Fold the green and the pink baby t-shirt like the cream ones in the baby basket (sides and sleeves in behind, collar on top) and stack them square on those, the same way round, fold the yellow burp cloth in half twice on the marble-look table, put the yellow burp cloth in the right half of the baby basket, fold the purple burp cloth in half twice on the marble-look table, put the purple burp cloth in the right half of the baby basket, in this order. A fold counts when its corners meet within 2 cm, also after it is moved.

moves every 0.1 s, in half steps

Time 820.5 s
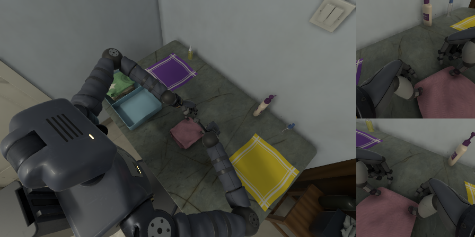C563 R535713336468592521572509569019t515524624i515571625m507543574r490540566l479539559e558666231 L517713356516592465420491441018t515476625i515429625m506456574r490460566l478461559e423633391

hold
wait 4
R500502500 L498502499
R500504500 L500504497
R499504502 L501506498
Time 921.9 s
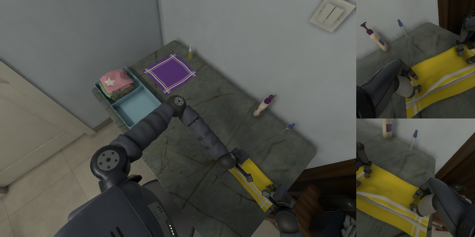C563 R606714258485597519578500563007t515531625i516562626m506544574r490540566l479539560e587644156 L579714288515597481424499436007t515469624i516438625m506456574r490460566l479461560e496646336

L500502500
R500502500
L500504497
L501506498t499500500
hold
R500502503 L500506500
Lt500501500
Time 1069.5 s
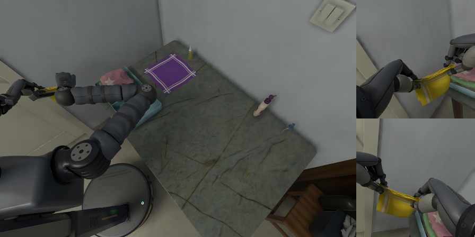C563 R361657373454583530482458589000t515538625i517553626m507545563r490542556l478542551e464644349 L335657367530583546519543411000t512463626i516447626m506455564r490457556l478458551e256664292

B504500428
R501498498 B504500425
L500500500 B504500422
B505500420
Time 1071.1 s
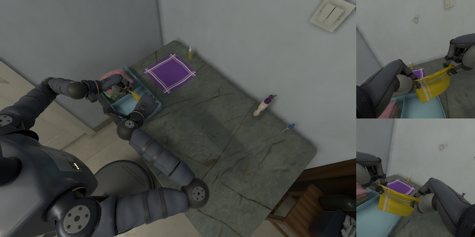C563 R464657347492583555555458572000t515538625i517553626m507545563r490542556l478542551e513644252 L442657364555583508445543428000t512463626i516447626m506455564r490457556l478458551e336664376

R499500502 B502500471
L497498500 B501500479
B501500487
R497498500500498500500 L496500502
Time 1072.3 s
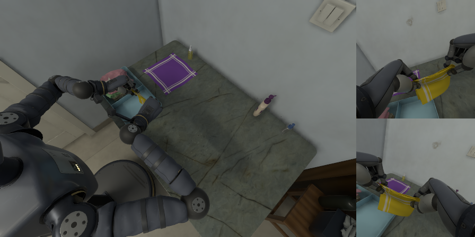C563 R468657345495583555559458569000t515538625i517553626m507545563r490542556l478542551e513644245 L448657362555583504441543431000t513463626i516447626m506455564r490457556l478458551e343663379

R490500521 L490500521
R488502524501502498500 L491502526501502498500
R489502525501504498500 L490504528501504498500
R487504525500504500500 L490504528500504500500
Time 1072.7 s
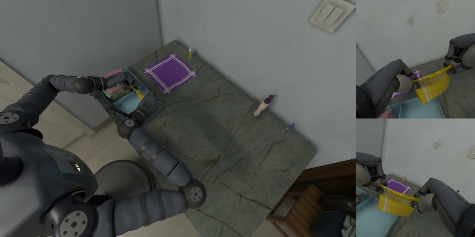C563 R466658350497583556560457568000t515538625i517553626m507545563r490542556l478542551e511646252 L446657368556583504440543433000t513463626i516447626m506455564r490457556l478458551e336662378

R487504525 L490502528
R488504524500502500500 L490504528500502500500
R489504525501504498500 L490506528501504498500
R488506524501504498500e487502531 L490506528501504498500
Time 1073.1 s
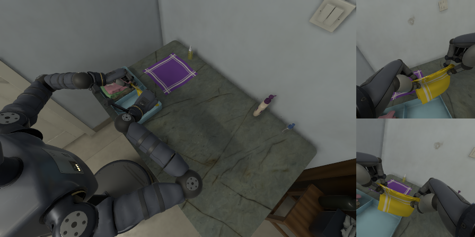C563 R463659356498583556561457566000t515538625i517553626m507545563r490542556l478542551e509647259 L444659374556583503438544435000t513463626i516447626m506455564r490457556l478458551e330661378

R488508524500504500500e490500528 L491506526
R489508522e488502527 L491508526500502500500
R489508522500502500500e487506525 L491510524500504500500
R489508522501504498500e485506527 L491508524
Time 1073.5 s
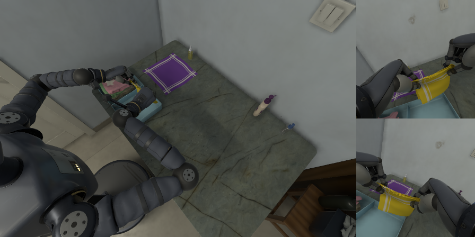C563 R461660361500583556563457565000t515538625i517553626m507545563r490542556l478542551e506647265 L442660380556583501437544436000t513463626i516447626m506455564r490457556l478458551e324659377

R489508522e488504524 L491508524501504498500
R489510519500502500500 L491510524
R489508519502504501500 L492510525500502500500
R489512522 L491510524500502500500
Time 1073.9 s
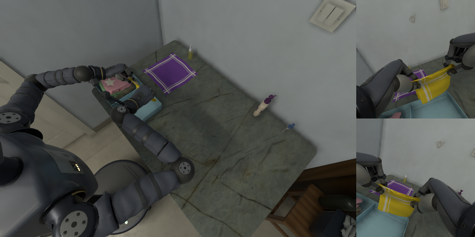C563 R458663366501583556565456563000t515538625i517553626m507545563r490542556l478542551e503649271 L440663385557582500436544437000t513463626i516447626m506455564r490457556l478458551e320658376

R486516522501502498500 L489514525501504498500
R486518522501502498500 L488516524
R488518521501504498500 L489520522501502498500
R489520519 L492522522501502498500
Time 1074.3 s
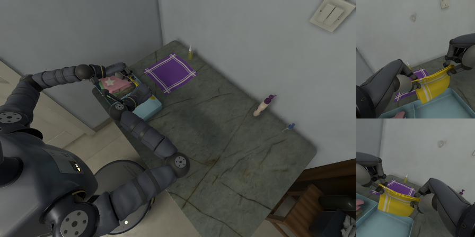C563 R455667371503582557565455561000t515538625i517553626m507545563r490542556l478542551e499651275 L437667390557582500435546439000t513463626i516447626m506455564r490457556l478458551e315657374

R491522516500502500500 L493522520500504500500
R494522513500504500500e490506512 L496522517500504500500
R497524510e494504508 L500522513
R501522508501502498500 L504524508501502498500
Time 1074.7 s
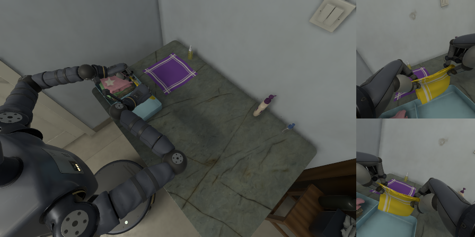C563 R454672374505582557566455560000t515538625i517553626m507545563r490542556l478542551e496653278 L437672394558582499434546441000t513463626i516447626m506455564r490457556l478458551e313657374

R506524505 L508524506
R508526506501502498500 L508526506
R509528508 L509526508501502498500
R508528506 L509528508
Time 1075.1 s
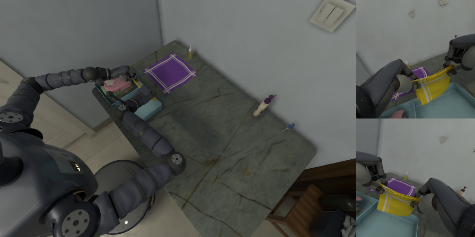C563 R456678375506582557567454559000t515538625i517553626m507545563r490542556l478542551e496656278 L439677396559581498433547442000t513463626i516447626m506455564r490457556l478458551e314660373

R507528504 L506528505
R504528501503502500500 L503528503
R502528501e497510497 L502528501
R498528499 L500530500
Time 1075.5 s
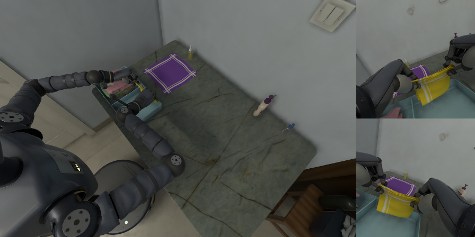C563 R457684376507581558567453557000t515538625i517553626m507545563r490542556l478542551e495659277 L439684396558581498433547442000t513463626i516447626m506455564r490457556l478458551e315663372

R495528496 L497528497
R495528493 L494526495
R494524495 L492524494
R491524492499500502500 L492524491
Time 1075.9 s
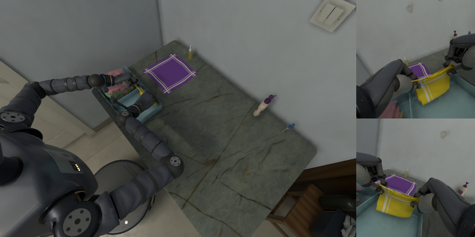C563 R455690375507581558567453558000t515538625i517553626m507545563r490542556l478542551e494663276 L438690395559581499433547442000t513463626i516447626m506455564r490457556l478458551e314665370

R488522490 L488522490
R488518487 L486518488499502502500
R488514487499500502500 L486514488
R489512491 L491512489
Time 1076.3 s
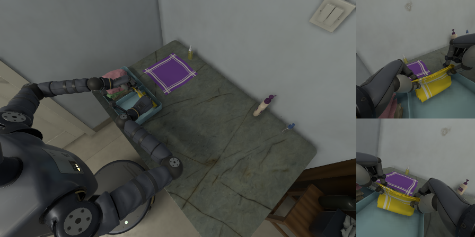C563 R453694372506582557568455558000t515538625i517553626m507545563r490542556l478542551e493666275 L435694393558581498433546443000t513463626i516447626m506455564r490457556l478458551e312666369

R492508494 L492508494
R495504496e500496503
hold
hold
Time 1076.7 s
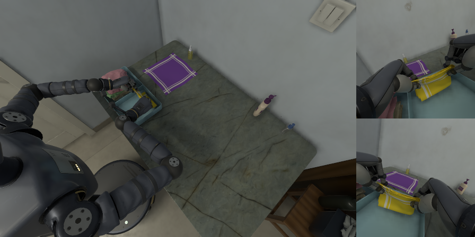C563 R452695372506582557568455558000t515538625i517553626m507545563r490542556l478542551e493666275 L435695392558581498433546443000t513463626i516447626m506455564r490457556l478458551e311667368

hold
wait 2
R498500499 L497502497
R495504496 L495504496499498502500
R494506492 L492506494e493496499
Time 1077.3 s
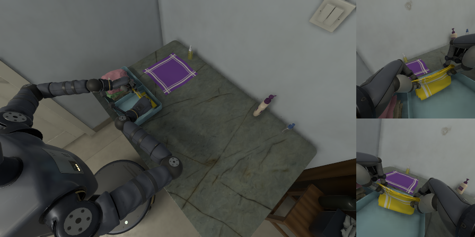C563 R451696371506582557568455558000t515538625i517553626m507545563r490542556l478542551e492666275 L434695391557582498433546442000t513463626i516447626m506455564r490457556l478458551e310667367

R492508491 L491508489
R491510489497498500500 L488512490
R486512488 L486514488499500502500
R486514488 L486512488
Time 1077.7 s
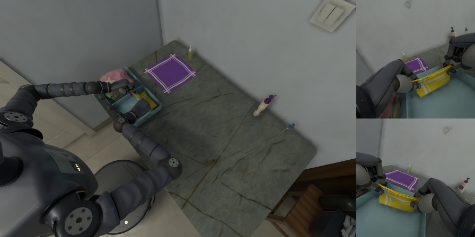C563 R449698369505583556567455559000t515538625i517553626m507545563r490542556l478542551e492668275 L431698389557582497432545441000t513463626i516447626m506455564r490457556l478458551e308666366

R486514488 L486512488500498503500
R488512487 L485514487
R488512487499498502500 L486512486
R486512488 L486512488
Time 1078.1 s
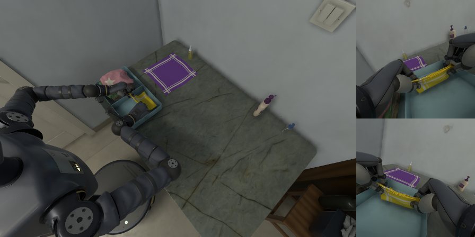C563 R446701366504583556567456560000t515538625i517553626m507545563r490542556l478542551e491670274 L428701386556583498433544441000t513463626i516447626m506455564r490457556l478458551e305667364

R486514488499500502500e497504500 L486514488499500502500
R486514488 L486514488
R486512488499500502500 L486512488499500502500
R486512486 L488514487
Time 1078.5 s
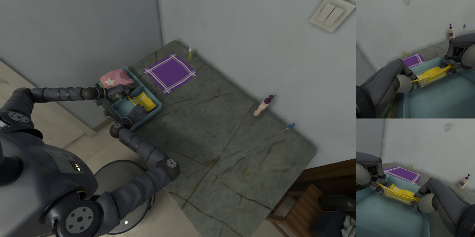C563 R443704364503583555567457560000t515538625i517553626m507545563r490542556l478542551e490672274 L425704384555583497432543440000t513463626i516447626m506455564r490457556l478458551e302667362

R488514487 L488514487499500502500
R486514488499500502500 L486514488
R488514490 L488514490499500502500
R491514489499500502500 L489514491
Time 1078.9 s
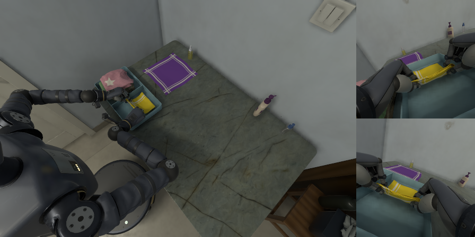C563 R440707361503584555568458561000t515538625i517553626m507545563r490542556l478542551e488675273 L422707381554584497432542440000t513463626i516447626m506455564r490457556l478458551e300668360

R492514491499500502500 L491512492499500502500
R494510495499500502500 L492510494
R495506496 L495506496499500502500
hold
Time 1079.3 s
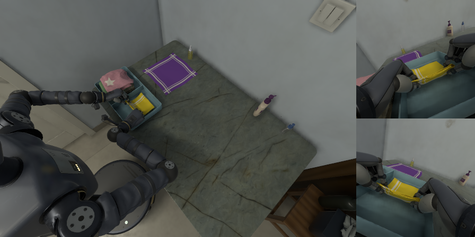C563 R438709360502584554568459561000t515538625i517553626m507545563r490542556l478542551e487676273 L421709380554584496431541440000t513463626i516447626m506455564r490457556l478458551e299668359

hold
hold
R500500500499500502500t502517494i503483493m500500501r500500501 L498500499t503486496i502509497m500500501r500501501l500501501
R500500500497500503500t501503498i500497498m500499505r500500503l501498502 L498500499499500502500t503498499i500498500m500501505r500502503l501502503
R500500497497500503500t500488499i497514499m500499509r500498508l500499504 L498500499497500503500t502512499i498484501m500500506r500502507l500501504
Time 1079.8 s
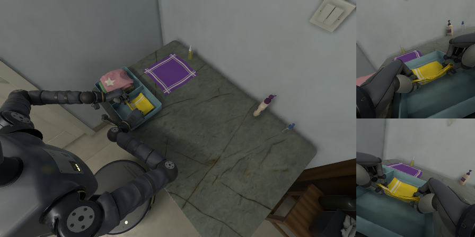C563 R438709360501585553569461561000t515538625i518554626m507544566r490542558l478540552e487676273 L420709380553585495431540439000t513464626i517447626m506456567r490459558l478460553e299667359

R500500497497500503500t499483499i497520499m500501508l500498505e503494503 L500500500497500503500t502516498i498479500m500500506r500501505l501502505
R498500499497500503500t500482500i497520499m500500506r500499503l500499504 L500500500497500503500t501516498i498479498m500500506l500501503
R500500500497500503500t500490500i499510500r500500502l500500502 L498500499t501508499i500490498m500500502r500500502l500500502
R498500499497500503500t500497500m500499502r500500502l501500502 L500500497497500503500t500503500i500498500m500500502r500500502l500500502
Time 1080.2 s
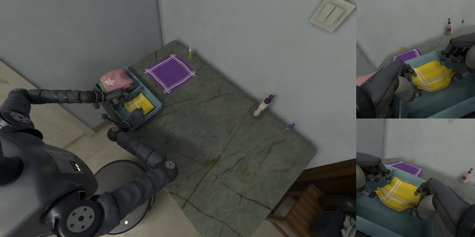C563 R438709359499586551570464562024t515520624i515574625m507544573r490540564l478539557e488676273 L420709380551586494430537439024t515480624i515426625m506456572r490459563l478461557e299666360

R498500499497500503500 Li500501500m500500502r500500502
R500500500497500503500i500499500r500500502l501499502 L500500500497500503500m500500502r500500502l501500502
R500500500l500500502 Lm500500501
R498500499497500503500 L498500499497500503500r500501501
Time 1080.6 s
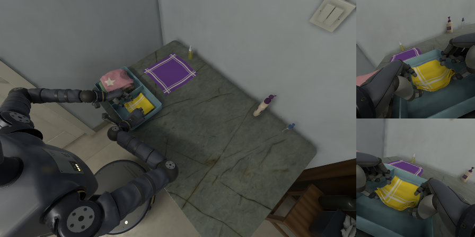C563 R438709359497587550570466563024t515520624i515573625m507544574r490540566l479539559e488676273 L420710379549587492430534438024t515480625i515427625m506456574r490459565l479461559e300665361

hold
hold
hold
hold
R498498499497500503500 L498500499496500502500
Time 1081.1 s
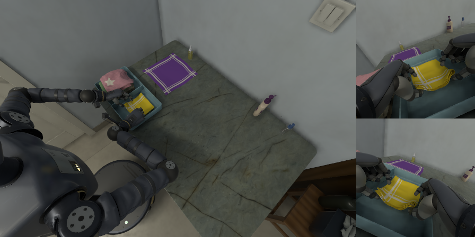C563 R438709359496587549571468563023t515520624i515573625m507544574r490540566l479539560e488676273 L420710379549587491429533438024t515480625i515427625m506456574r490460566l479461559e300665361

R500498497496500505500 L497498497495500503500
R498498496495500506500 L496498499495500506500
R495498496494500508500 L497496497494500508500
R494496495491500511500 L495494496491500511500
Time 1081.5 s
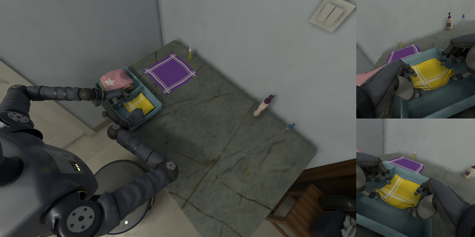C563 R437709358491589545572474564023t515520624i515573625m507544574r490540566l479539560e488675273 L419709378544589487428526436024t515480625i515427625m506456574r490460566l479461559e300663363

R495492496490500512500 L494492495490500512500
R495490496491500511500 L495490496491500511500
R495488496491500511500e505488504 L497486497491500511500
R497482497491500511500e506486505 L497480497489500509500
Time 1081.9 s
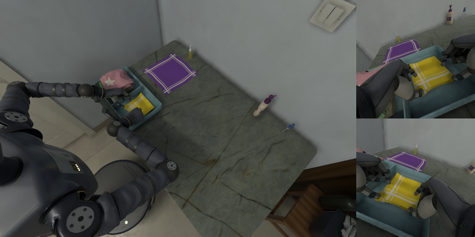C563 R435707357483591539574486566023t515520624i515573625m507544574r490540566l479539560e489674273 L418706378537591480426515434024t515480625i515427625m506456574r490460566l479461559e301659366

R498476499492500509500e506486505 L498476496492500509500
R498474499494500508500 L500474497494500508500
R498474499496500505500 L500474500496502505500
R500476500 L500476500497502503500
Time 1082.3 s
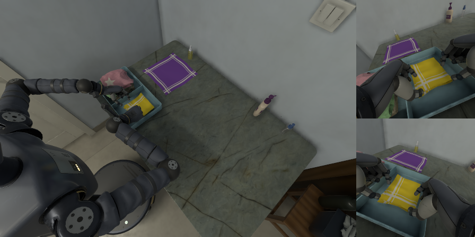C563 R435701357479591535575492566023t515520624i515573625m507544574r490540566l479539560e490672274 L417701377532592476425509434024t515480625i515427625m506456574r490460566l479461559e303656367

R500476500499500502500 L500476500
R502476501 L502476501499500502500
R502476501499500502500 L502476501
R502476501 L502476501499500502500
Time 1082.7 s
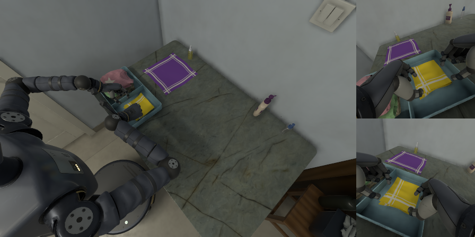C563 R435696357478591534575493566023t515520624i515573625m507544574r490540566l479539560e490670275 L417696377531592475425507434024t515480625i515427625m506456574r490460566l479461559e303655368

R503476503499500502500 L503476503
R506478502 L505476504
R505478504e508482506 L505476504499500502500
R505478504499500502500 L505478504
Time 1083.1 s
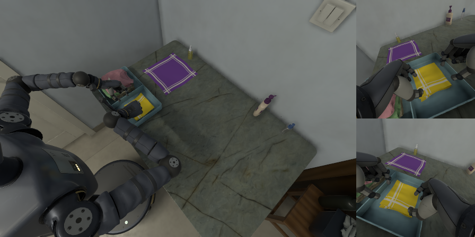C563 R436691358477591533575494566023t515520624i515573625m507544574r490540566l479539560e491667277 L418691378530592474425506434024t515480625i515427625m506456574r490460566l479461559e304654370

R505482504 L505482504
R505486504 L505488504
R503490503 L504492501
R502494501 L503494500
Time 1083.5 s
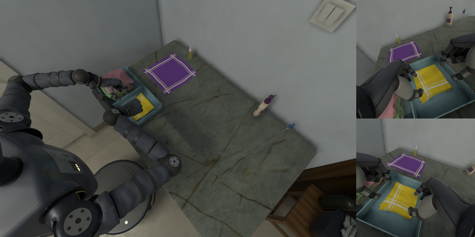C563 R437688358477592533575495566023t515520624i515573625m507544574r490540566l479539560e491665277 L419688379530592474425506434024t515480625i515427625m506456574r490460566l479461559e306654370

hold
hold
L500500500
B501500500
B508500500
